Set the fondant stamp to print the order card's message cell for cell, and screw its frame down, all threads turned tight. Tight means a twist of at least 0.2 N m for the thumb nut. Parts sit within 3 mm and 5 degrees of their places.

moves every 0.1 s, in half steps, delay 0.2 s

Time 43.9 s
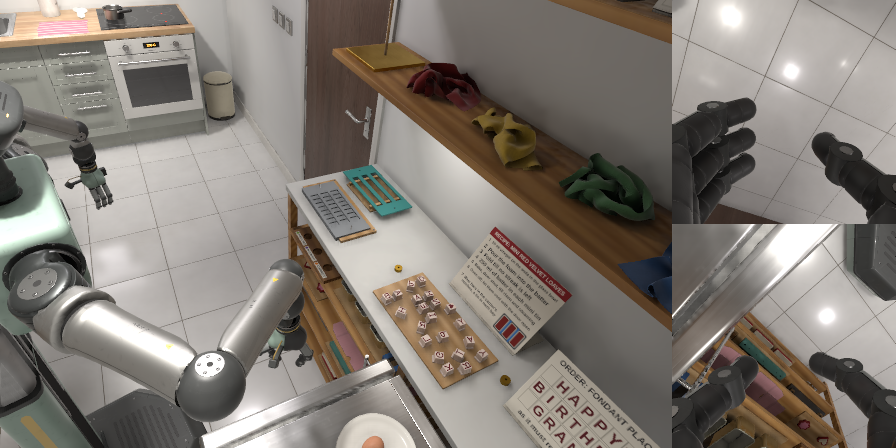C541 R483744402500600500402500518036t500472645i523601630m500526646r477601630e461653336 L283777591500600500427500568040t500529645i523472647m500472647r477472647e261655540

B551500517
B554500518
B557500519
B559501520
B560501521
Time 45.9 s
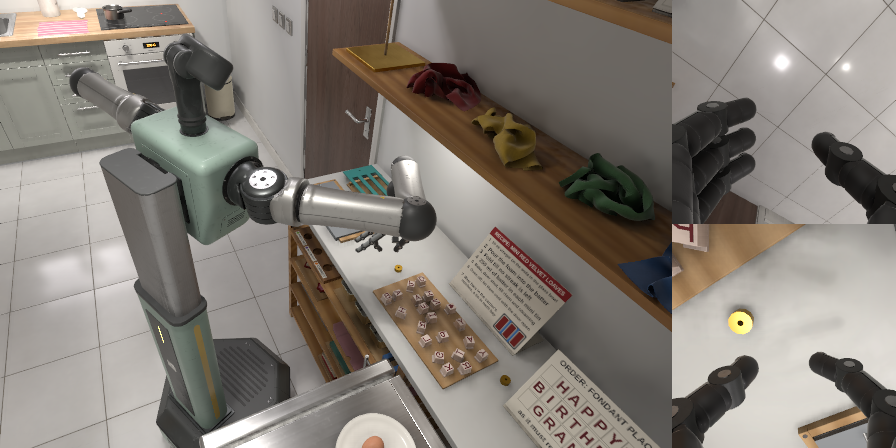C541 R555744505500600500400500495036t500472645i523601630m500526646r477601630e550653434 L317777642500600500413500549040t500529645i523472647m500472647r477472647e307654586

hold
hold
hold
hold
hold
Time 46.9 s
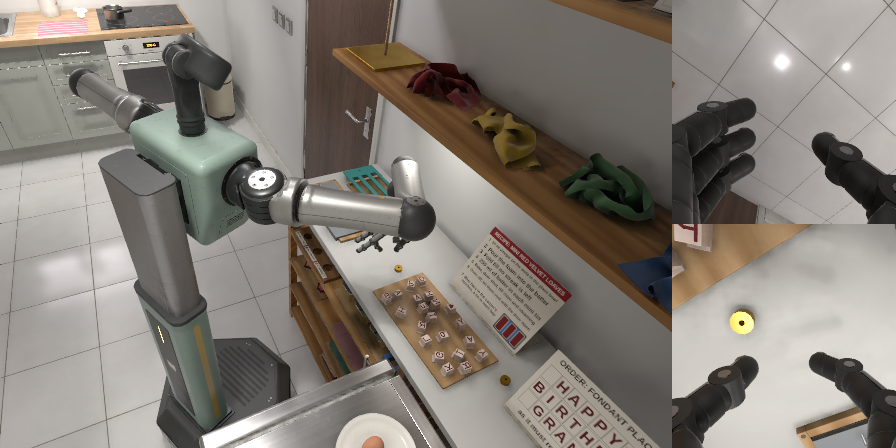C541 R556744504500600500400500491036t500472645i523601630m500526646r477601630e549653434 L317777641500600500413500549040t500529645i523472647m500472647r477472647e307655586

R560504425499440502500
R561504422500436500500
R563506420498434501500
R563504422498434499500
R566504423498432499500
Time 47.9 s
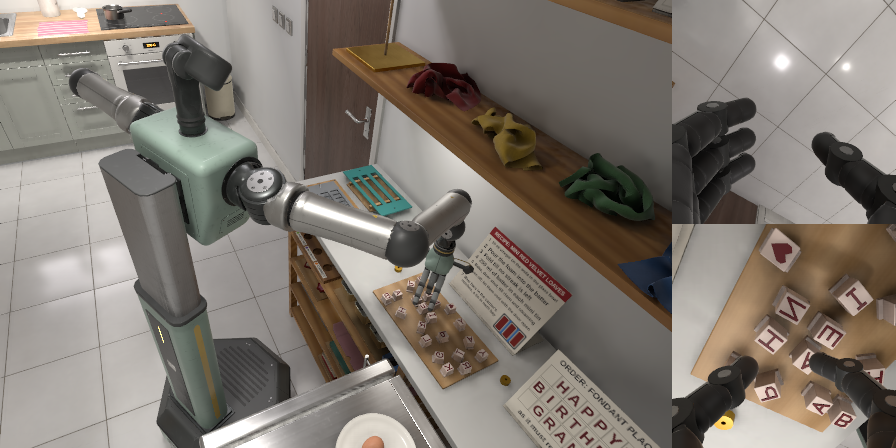C541 R587747467499600497463497407036t500472645i523601630m500526646r477601630e543656416 L317777641500600500413500549040t500529645i523472647m500472647r477472647e307655586

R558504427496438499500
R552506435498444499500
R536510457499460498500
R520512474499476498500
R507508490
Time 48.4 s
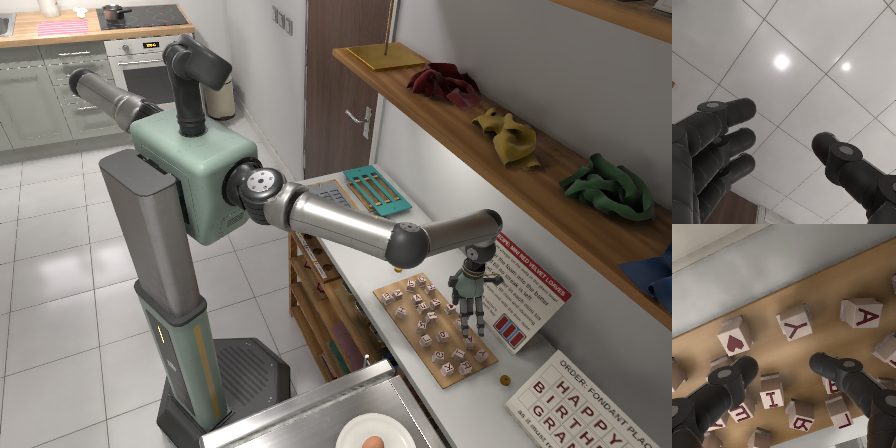C541 R604748448500600495520495402036t500472645i523601630m500526646r477601630e543657416 L317777641500600500413500549040t500529645i523472647m500472647r477472647e307655586

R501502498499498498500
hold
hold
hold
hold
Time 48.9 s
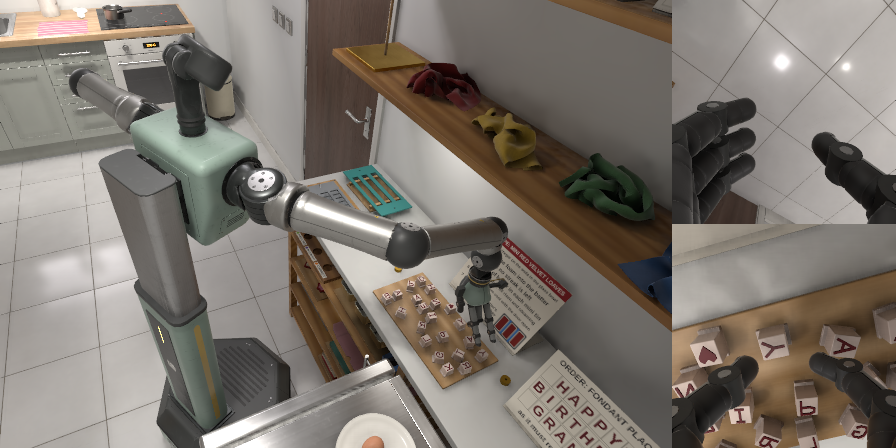C541 R607750444502600495531494405036t500472645i523601630m500526646r477601630e543657417 L317777641500600500413500549040t500529645i523472647m500472647r477472647e307655586

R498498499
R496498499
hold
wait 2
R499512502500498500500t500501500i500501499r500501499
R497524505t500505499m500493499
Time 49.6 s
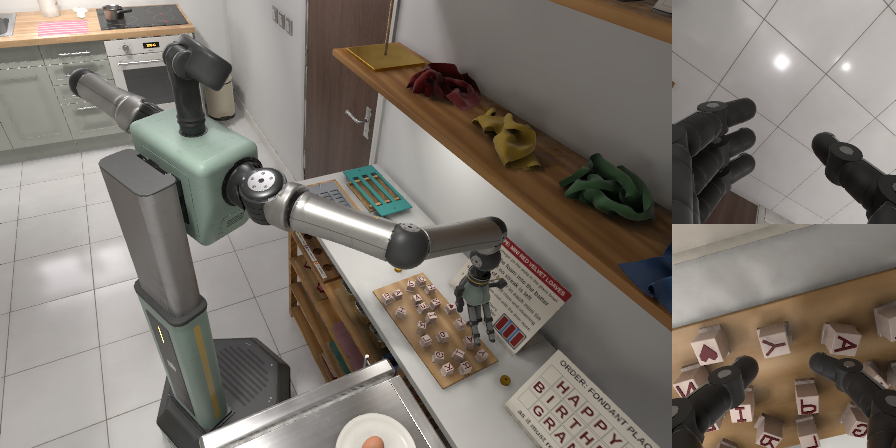C541 R606750445502600495531494405036t500472645i523601630m500526646r477601630e543657416 L317777641500600500413500549040t500529645i523472647m500472647r477472647e307655586

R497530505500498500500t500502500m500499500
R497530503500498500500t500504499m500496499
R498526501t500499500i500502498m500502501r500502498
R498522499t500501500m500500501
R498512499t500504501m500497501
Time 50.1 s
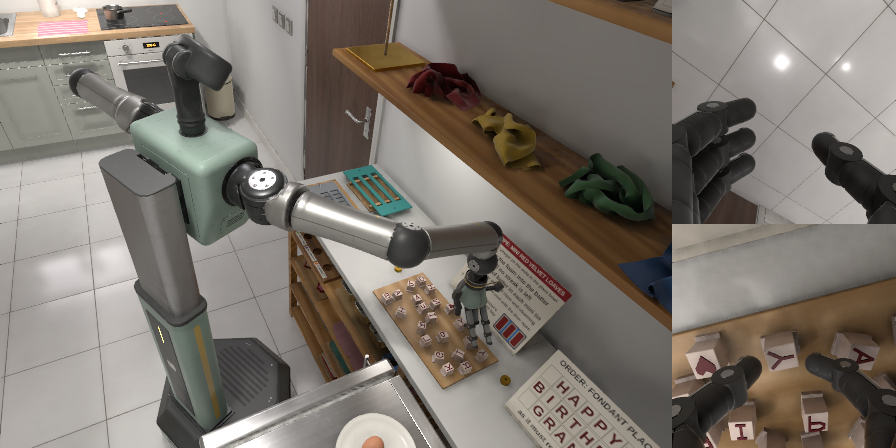C541 R606756446502600494532494406030t500475645i523601631m500523646r477601631e544658418 L317777641500600500413500549040t500529645i523472647m500472647r477472647e307655586

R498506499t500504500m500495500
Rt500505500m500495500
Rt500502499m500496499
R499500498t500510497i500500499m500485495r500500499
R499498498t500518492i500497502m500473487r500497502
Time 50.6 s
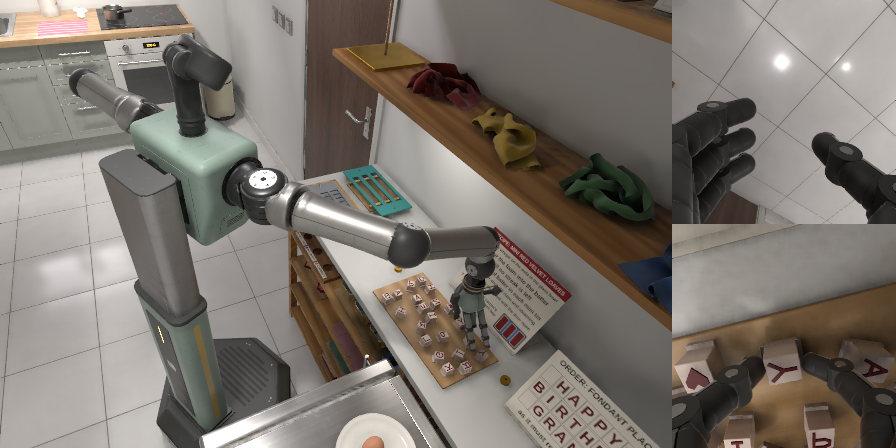C541 R606760446502600494532494406023t500478645i523600631m500520647r477600631e544659419 L317777641500600500413500549040t500529645i523472647m500472647r477472647e307655586

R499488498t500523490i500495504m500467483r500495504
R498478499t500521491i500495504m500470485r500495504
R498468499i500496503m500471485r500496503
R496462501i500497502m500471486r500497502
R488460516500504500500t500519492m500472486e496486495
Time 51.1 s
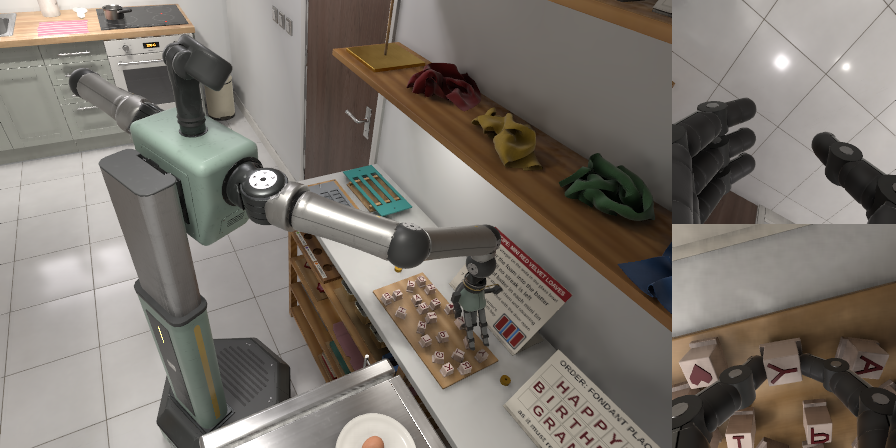C541 R606758446502600495532494406018t500481644i523593637m500516646r477593637e544659418 L317777641500600500413500549040t500529645i523472647m500472647r477472647e307655586

R472466535500510500500i500499501m500473487r500499501e496486495
R457478560500518500500
R443490578500524500500
R440496590500524500500
R436498591501526502500
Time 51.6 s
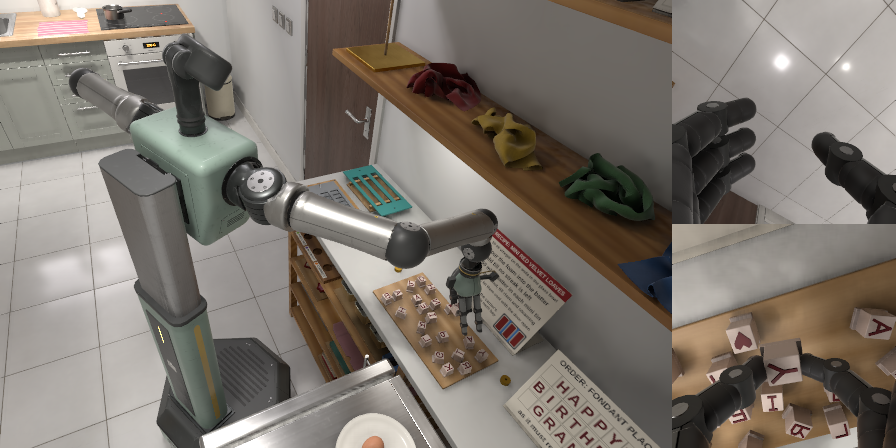C541 R601749453502600494525494403018t500481644i523588641m500517646r477588641e543656416 L317777641500600500413500549040t500529645i523472647m500472647r477472647e307655586

R438498588501526502500
R438498588501526502500
R436500589501526502500e518488549
R438498588502526501500e517486553
R438498588502526499500
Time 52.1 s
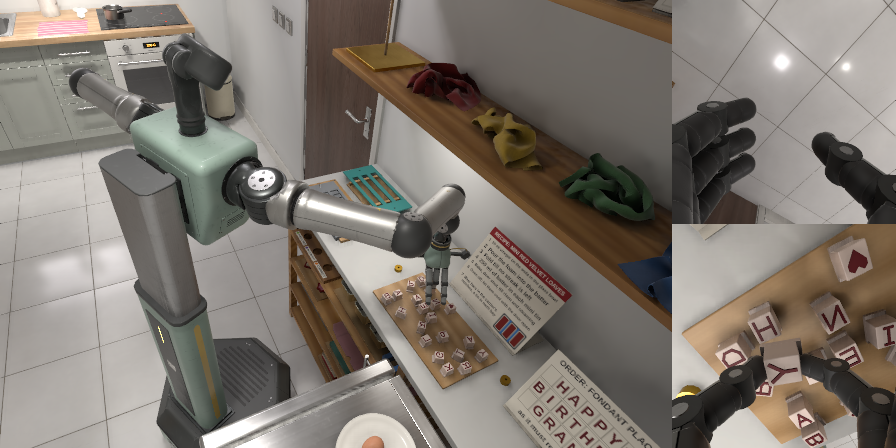C541 R584749478500600493501493400018t500481644i523589640m500517646r477589640e546655424 L317777641500600500413500549040t500529645i523472647m500472647r477472647e307655586

R438500588501526502500t500518493m500474488
R438500588501526502500e515484575
R438498590502528501500e512480578
R438496588502528501500e508486579
R437498586501526502500e505494582
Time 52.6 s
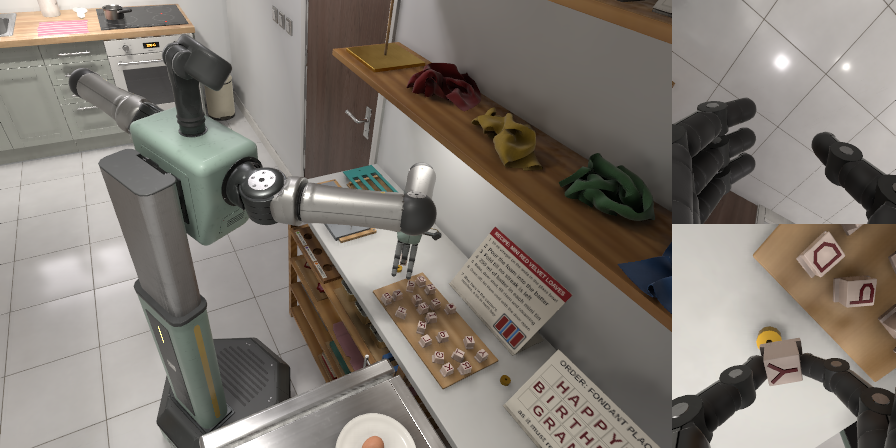C541 R566749502499600493477493403018t500481644i523589640m500517646r477589640e551652441 L317777641500600500413500549040t500529645i523472647m500472647r477472647e307655586

R436498589500526500500t500517493e500486589
R437498586500526500500m500475488e496486588
R438498588502526501500e490494590
R436500589501526502500
R439498586501526502500
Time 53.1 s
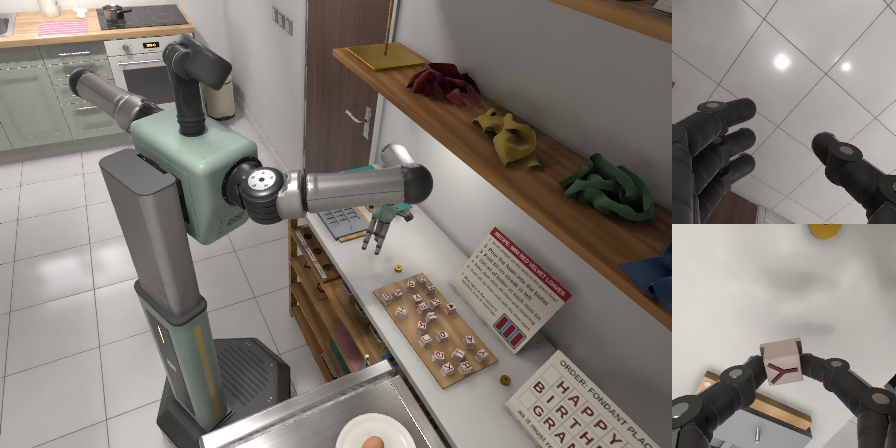C541 R550749527498600494454494412018t500481644i523589640m500517646r477589640e551648463 L317777642500600500413500549040t500529645i523472647m500472647r477472647e307655586

R439498586502526501500e475498588
R437500584502526499500e468492592
R438498588500526500500e464498591
R437498586501526502500e460508586
R437498586501526502500 L501498498
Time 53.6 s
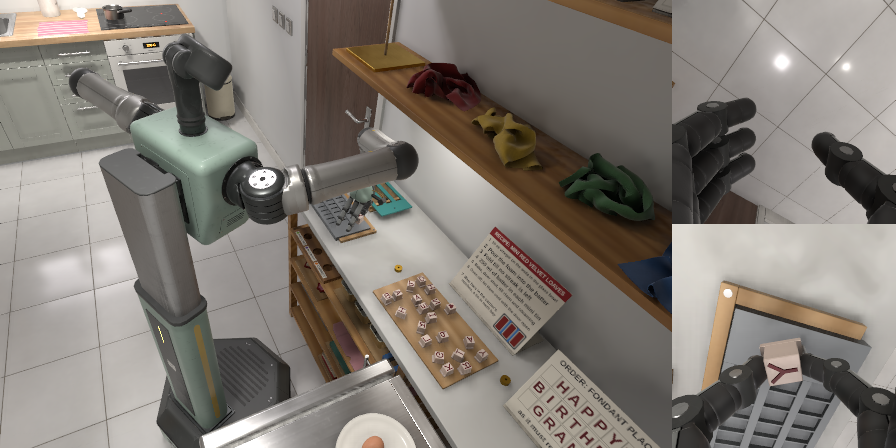C541 R532749551496600495433494426018t500481644i523589640m500517646r477589640e546647488 L317777641500600500413500549040t500529645i523472647m500472647r477472647e307654586

R439498586500526500500
R440498583500526500500
R437498584502526499500e435504579
R435500585502526499500e425502580
R443498578502524499500e421504572
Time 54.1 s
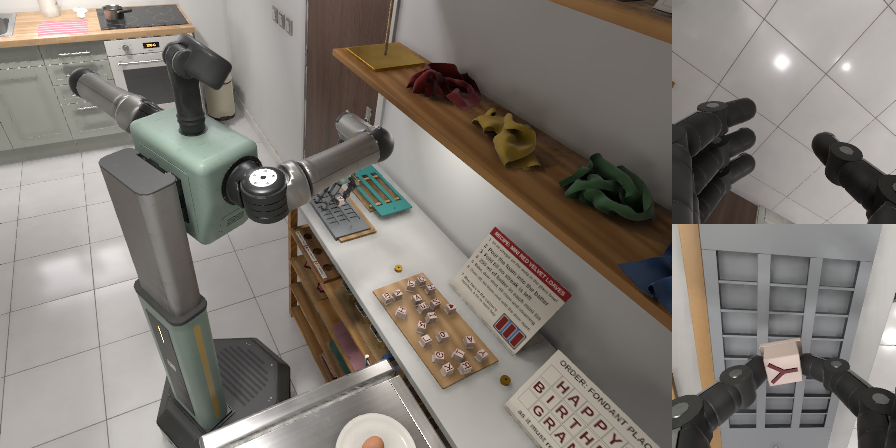C541 R515749576495600496417493445018t500481644i523589640m500517646r477589640e532651510 L317777642500600500413500549040t500529645i523472647m500472647r477472647e307654586

R449498571501522502500e424512563
R463496554500516500500e438516551
R476498534502510499500
R487500514502506499500
hold
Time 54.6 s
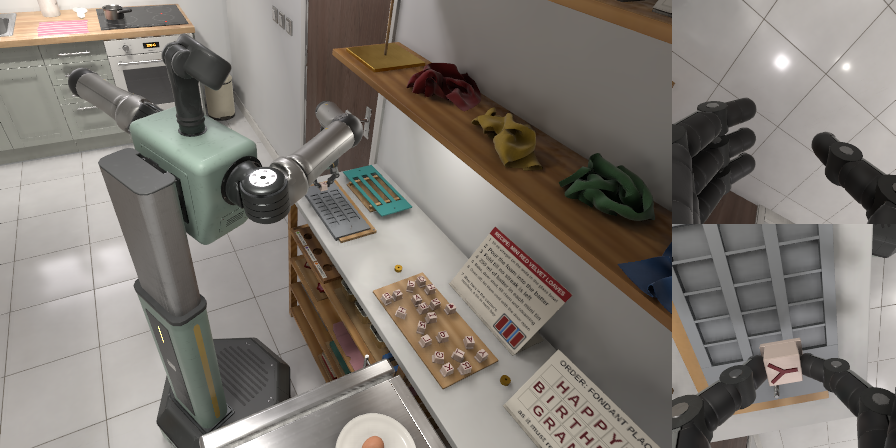C541 R500749597494600497407494463018t500481644i523589640m500517646r477589640e513653528 L317777642500600500413500549040t500529645i523472647m500472647r477472647e307654585

hold
hold
hold
hold
hold
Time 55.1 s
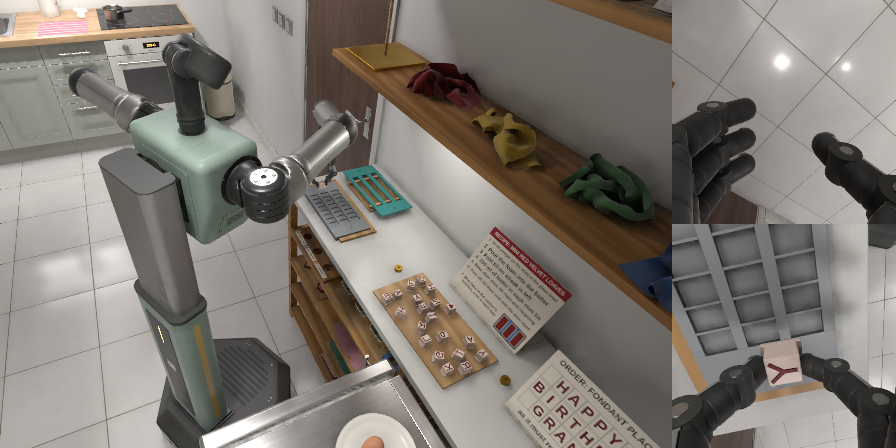C541 R499749599494600498406494466018t500481644i523589640m500517646r477589640e510654530 L317777642500600500413500549040t500529645i523472647m500472647r477472647e307654586

R503496495
hold
hold
hold
R508508498501498502500
R518518497501494504500
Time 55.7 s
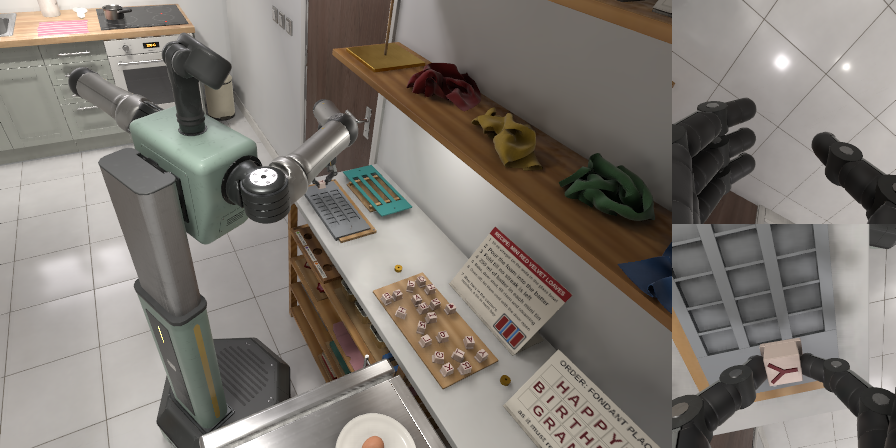C541 R499749599494600498406494466018t500481644i523589640m500517646r477589640e511653530 L317777641500600500413500549040t500529645i523472647m500472647r477472647e307654586

R522522496504494507500
R520524498505496511500
R512522497508498512500
R507516496507500510500
R503512495504500507500
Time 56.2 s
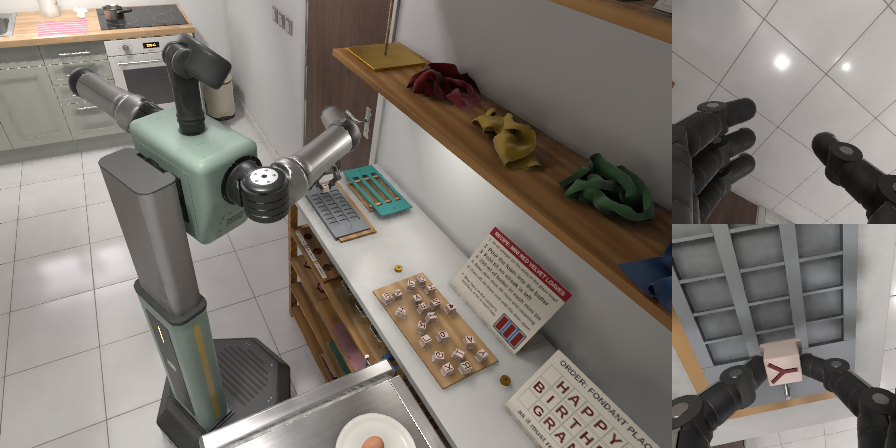C541 R503754599488599500408489462018t500481644i523589640m500517646r477589640e513657529 L317777642500600500413500549040t500529645i523472647m500472647r477472647e307654586

R501512496
R501506496
R503502495
R503502495498500494500
R499504496495500489500t500513495m500481492
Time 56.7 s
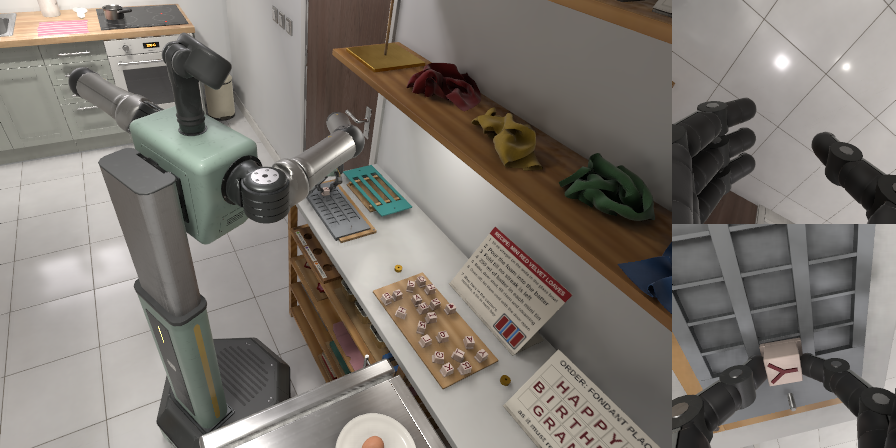C541 R504757599483599503409486462018t500481644i523589640m500517646r477589640e516660526 L317777642500600500413500549040t500529645i523472647m500472647r477472647e307654586

R496506499489500484500t500504499m500493498
R492508500489500482500t500499500m500500501
R493504498494500487500m500501500
Rt500499500
R501496496t500499500m500501499
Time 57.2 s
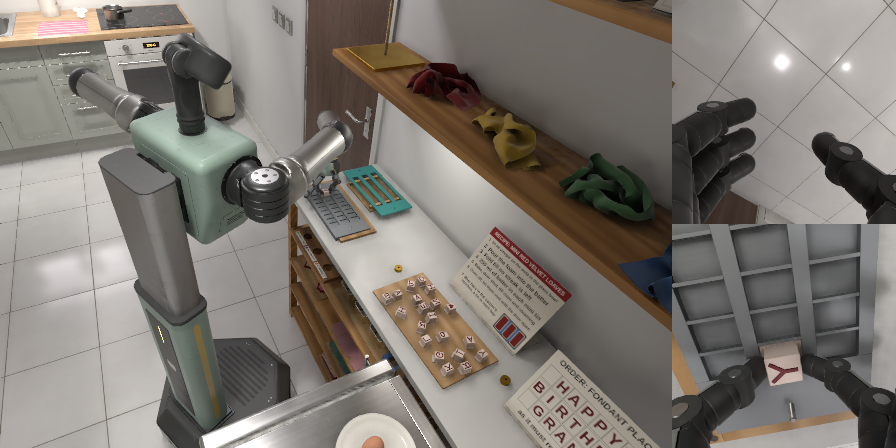C541 R503759600495600496408494462021t500480644i523589640m500518647r477589640e507660532 L317777642500600500413500549040t500529645i523472647m500472647r477472647e307654586

R501492496t500497500m500503500
Rt500496500m500504500
Ri500501499r500501499
Ri500507495m500503500r500507495
R499498496t500498500i500510492m500502500r500510492
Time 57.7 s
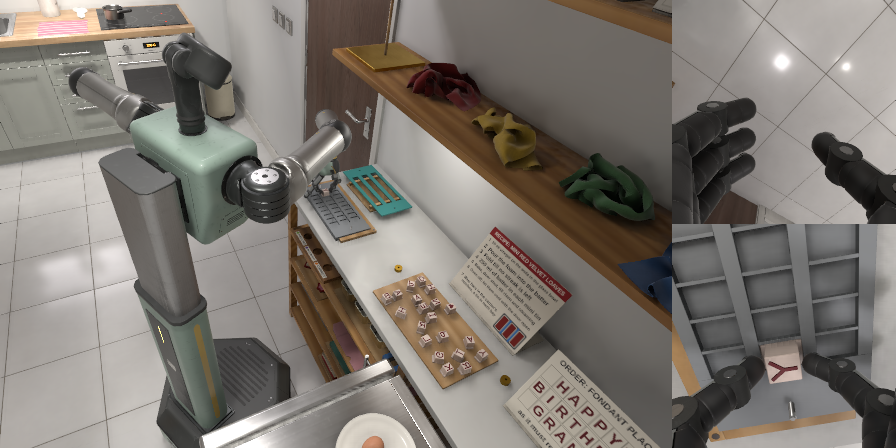C541 R503758600496600496408495462027t500476644i523589640m500522646r477589640e506660532 L317777642500600500413500549040t500529645i523472647m500472647r477472647e307654586

hold
R501490496i500507494r500507494
R501482496i500508493m500501500r500508493
R499474496
R500472492t500498500i500504496m500502500r500504496
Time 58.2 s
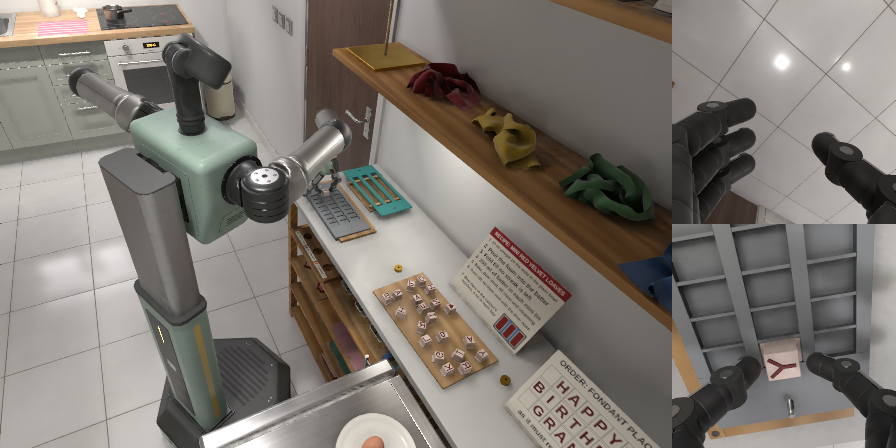C541 R503757600496600496408495462032t500474645i523596635m500524646r477596635e507659532 L317777642500600500413500549040t500529645i523472647m500472647r477472647e307654586

R512474476500506500500i500504496r500504496
R527480457500514500500
R541488432501520502500i500502498r500502498
R553494414501526502500
R558496405501530502500e587492417
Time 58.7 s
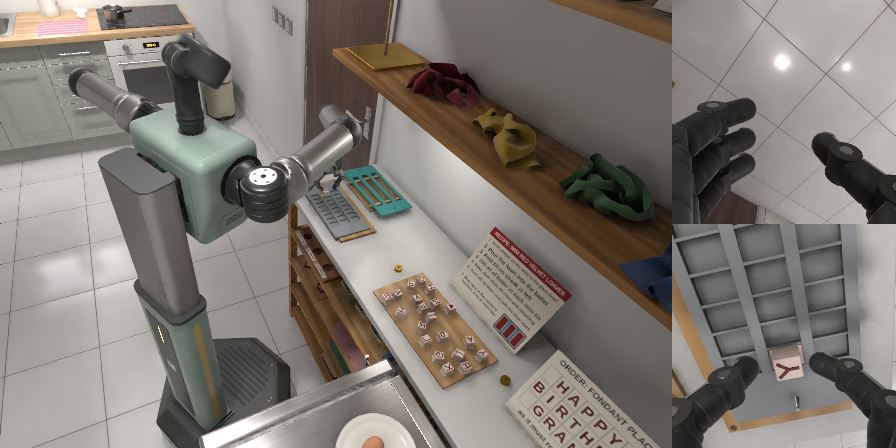C541 R507751594496600496405495469036t500472645i523599632m500526646r477599632e514655528 L317777642500600500413500549040t500529645i523472647m500472647r477472647e307654586

R558498403500530500500e576494416
R558498405500530500500i500503498r500505496e565486415
R557498407499530502500e554480418
R558500403498530501500i500504496r500503497e552488411
R560498404500528500500i500504497r500503497e545496408
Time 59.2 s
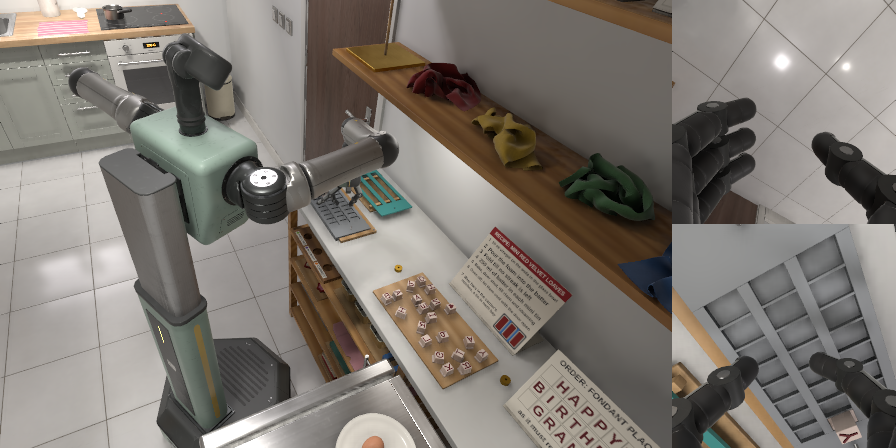C541 R523751569495600498400495496036t500472645i523598633m500526646r477599633e537652504 L317777641500600500413500549040t500529645i523472647m500472647r477472647e307654585

R560500402500528500500r500503497e538502406
R560500402500530500500e532502401
R560498402500530500500e525502404
R558498405500530500500e516502410
R558500405498530501500r500504496
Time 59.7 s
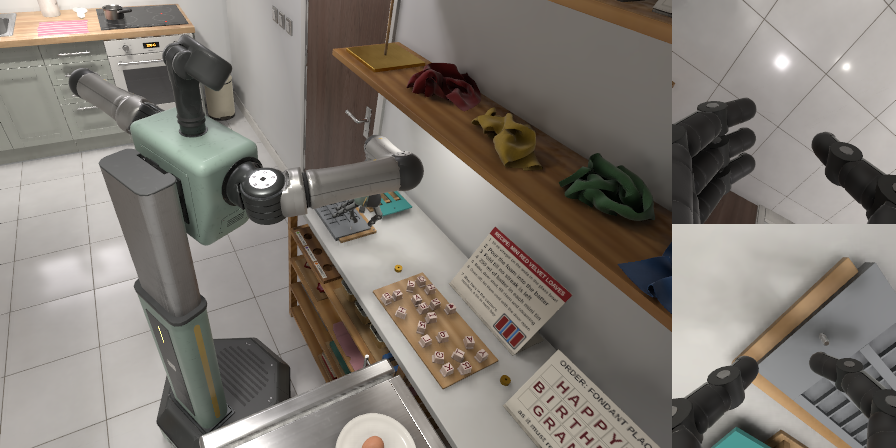C541 R539751543495600500403495524036t500472645i523602629m500526646r477600632e549651477 L317777641500600500413500549040t500529645i523472647m500472647r477472647e307655585

R558500405500530500500
R560500402500530500500
R560500402500530500500
R560500402500530500500
R560498404500530500500e486502421
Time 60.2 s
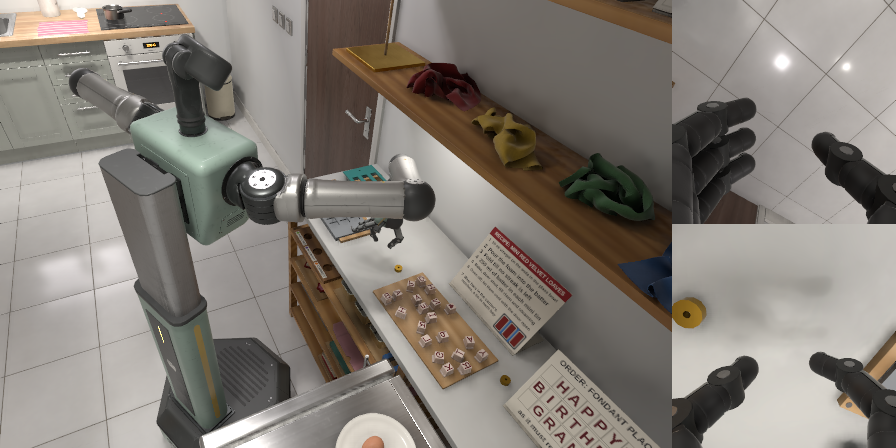C541 R555751517494600502414494550036t500472645i523602629m500526646r477600631e552652450 L317777641500600500413500549040t500529645i523472647m500472647r477472647e307655586

R560498402500530500500
R558500405500528500500
R558502403500530500500
R560500402499530498500
R558498403499530498500
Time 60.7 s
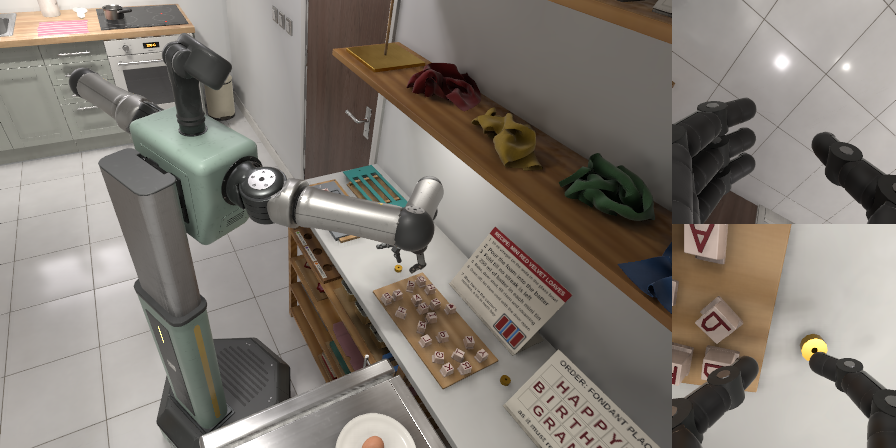C541 R571751492495600504431494572036t500472645i523602629m500526646r477600631e548654427 L317777641500600500413500549040t500529645i523472647m500472647r477472647e307655586

R558498403500530500500
R558500403500530500500
R556500405499530498500
R556500405499530498500
R556498405500530500500
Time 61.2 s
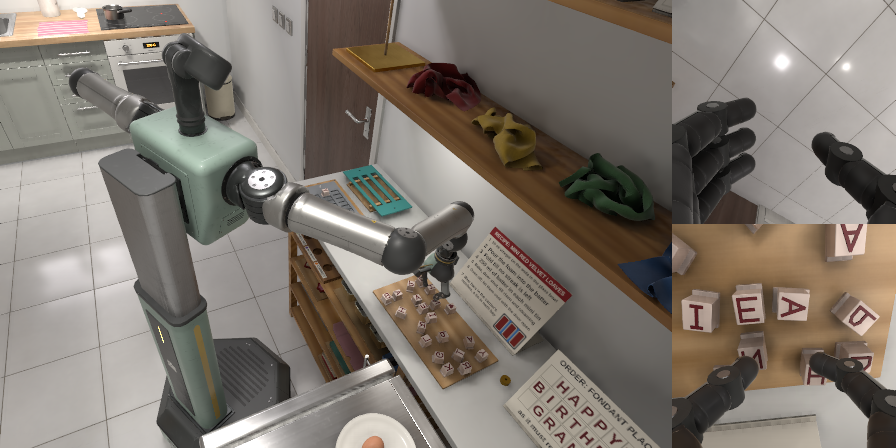C541 R587751466496600505454493589036t500472645i523602629m500526646r477600631e541658413 L317777641500600500413500549040t500529645i523472647m500472647r477472647e307655586

R558500403500530500500
R556500405499528498500
R554500412498528499500
R546504420498526499500
R532510445499518498500
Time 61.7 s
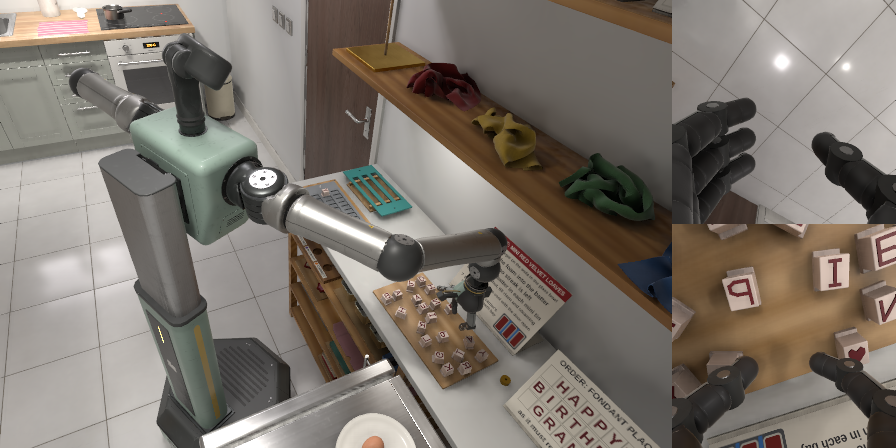C541 R603752441498600507481493598036t500472645i523602629m500526646r477600631e539659409 L317777641500600500413500549040t500529645i523472647m500472647r477472647e307655586

R517514466499510498500
R508510485
hold
hold
hold
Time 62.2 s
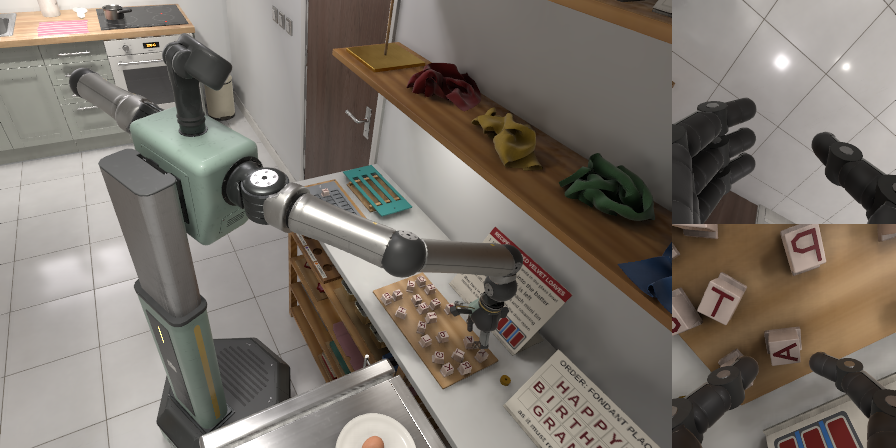C541 R610754430499600506492494600036t500472645i523602629m500526646r477600631e541660413 L317777641500600500413500549040t500529645i523472647m500472647r477472647e307655586

R498498499
hold
R496498501
hold
hold
R498498499
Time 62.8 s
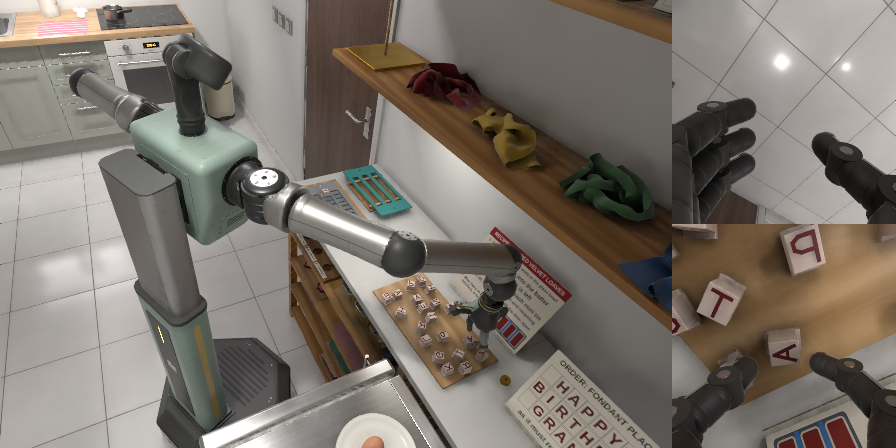C541 R610754430500600506492494600036t500472645i523602629m500526646r477600631e541660413 L317777641500600500413500549040t500529645i523472647m500472647r477472647e307655586

hold
R498500499t500501500m500499500r500503498
R498510501500498500500t500502500m500496500
R499520502500494500500t500509498i500496503m500486496r500500499
R498522501t500502500i500501500m500499500r500501499
R499518498t500506499i500499501m500492498r500499501
R499512498t500499501i500502498m500503502r500502499
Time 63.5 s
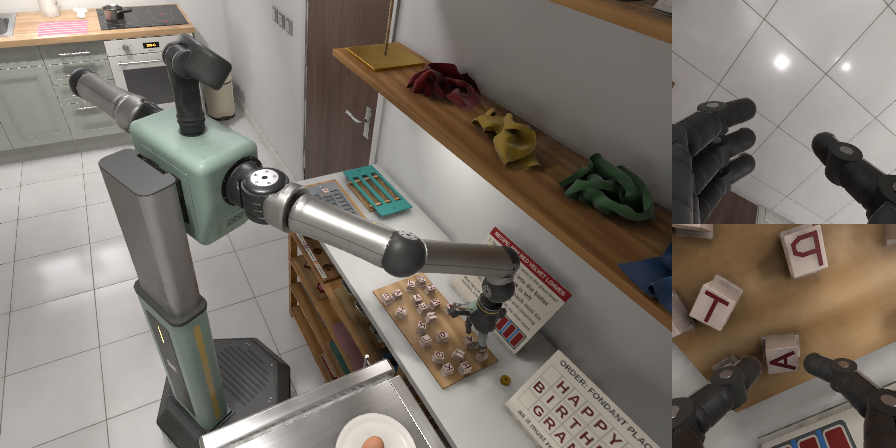C541 R609757431499600506490494599025t500476644i523601631m500519645r477601630e542660413 L317777641500600500413500549040t500529645i523472647m500472647r477472647e307655586

R498506499t500502501m500503501
R498502499t500503501i500501499
hold
Rt500503499m500495499
R500498500t500511495i500497503m500480493r500498502
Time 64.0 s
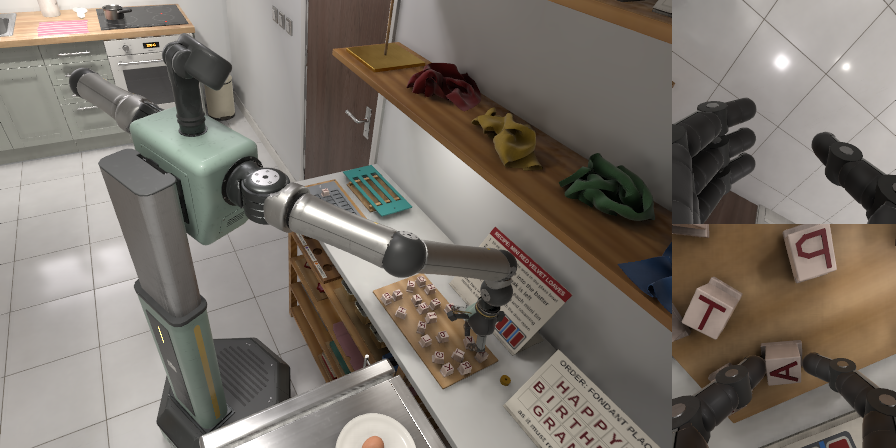C541 R609760431499600506490494599025t500479645i523602629m500522646r477602630e542661414 L317777641500600500413500549040t500529645i523472647m500472647r477472647e307655586

R500490500t500502500i500500501m500498500r500501499
R498478499t500505499m500495499r500501499
R498466499t500513495i500497503m500482493r500499501
R496462501500498500500t500522490i500494505m500469484r500495504
R487462518500494500500t500522490i500492506m500468483r500492506
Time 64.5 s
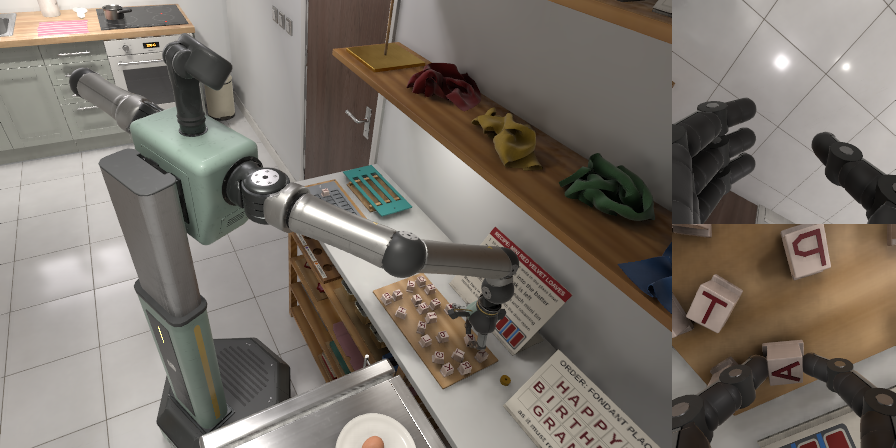C541 R609757431499600506490494599020t500481644i523602630m500519646r477601631e542660413 L317777641500600500413500549040t500529645i523472647m500472647r477472647e307655586

R475470536500488500500i500493505r500493506
R461480561500480500500i500495503m500469485r500493505
R448490579500472500500i500499501r500493504
R444496589501470502500t500520491i500501499m500470485r500494504
R443498591501470502500r500494504
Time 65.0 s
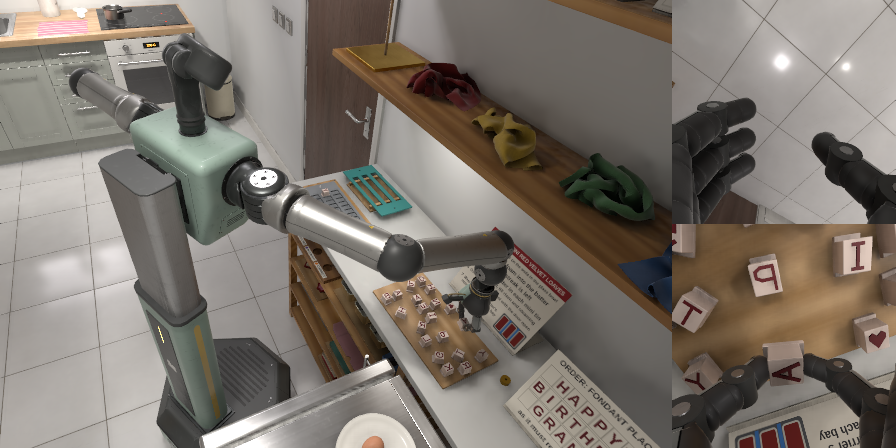C541 R603750441499600506478494597017t500483644i523587641m500518645r477592638e539659409 L317777641500600500413500549040t500529645i523472647m500472647r477472647e307655586

R443498591500468500500m500470486r500493504
R441498592500468500500t500519492r500496502
R442500589501470502500m500471486
R442500589501470502500i500504497r500498501
R442498589501470502500e522480540 Le499500498
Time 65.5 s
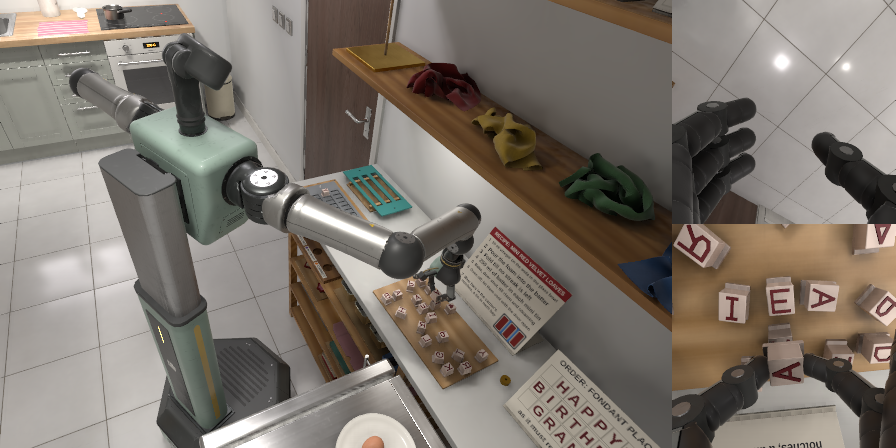C541 R587749466497600504450495587017t500483644i523584643m500518646r477583643e540659411 L317777641500600500413500549040t500529645i523472647m500472647r477472647e307655586

R443498591502468499500e521476546
R445496591502468499500
R440500590501468502500
R443498591501470502500
R444500587500470500500
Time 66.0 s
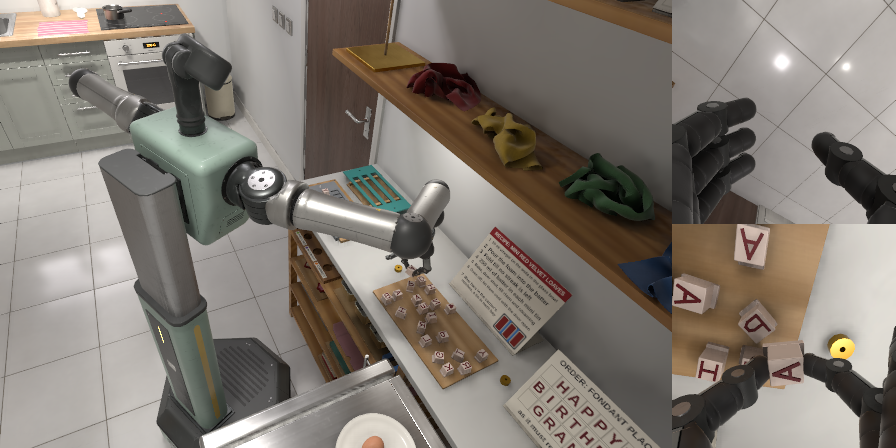C541 R572749490496600503427495568018t500483644i523584643m500518646r477581644e546655422 L317777641500600500413500549040t500529645i523472647m500472647r477472647e307655586

R442498589500470500500e520486578
R440498590501470502500e516484587
R441498592502468501500
R440498590502468499500
R444500587500470500500
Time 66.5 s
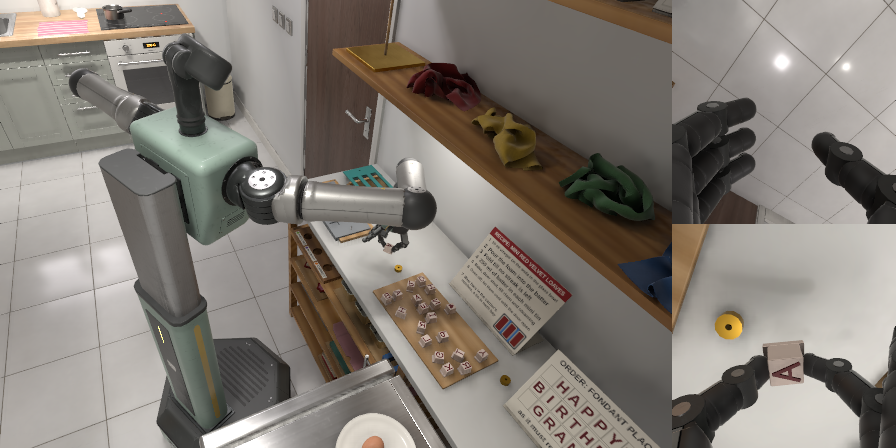C541 R556749515495600501411494545018t500483644i523583643m500518646r477581644e551652443 L317777641500600500413500549040t500529645i523472647m500472647r477472647e307655586

R442498589500470500500
R442498589502470501500e489492601
R444498589502468501500
R444498589502468499500
R442500587500470500500
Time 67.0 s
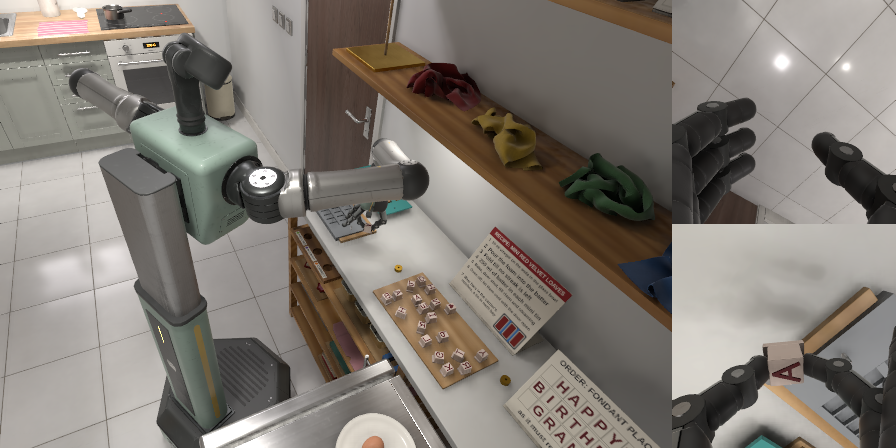C541 R540749540494600500402494517018t500483644i523583643m500518646r477581644e551651468 L317777642500600500413500549040t500529645i523472647m500472647r477472647e307655586

R442498587500470500500
R442498587500468500500
R444498587502468499500
R442498589502470499500e440496596
R442498587502470499500
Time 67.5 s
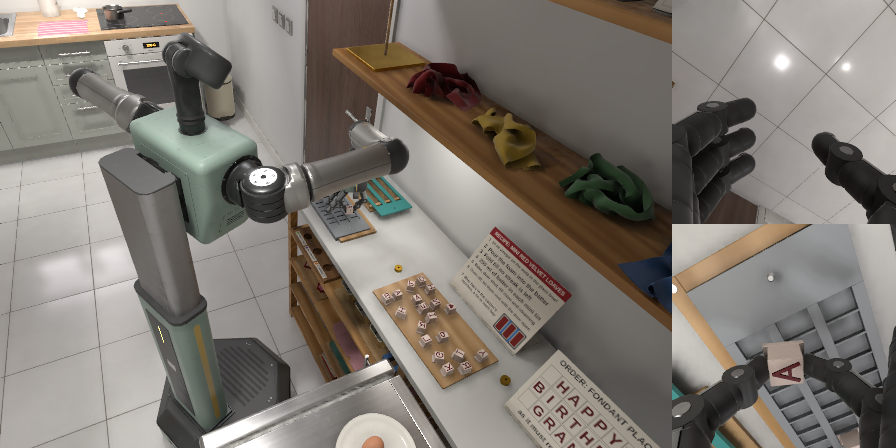C541 R525749564495600498401494488018t500483644i523583643m500518646r477581644e543651495 L317777642500600500413500549040t500529645i523472647m500472647r477472647e307655586

R444498587502470499500
R446500580500472500500
R453502569500474500500
R466506549502480499500
R481510528502490499500
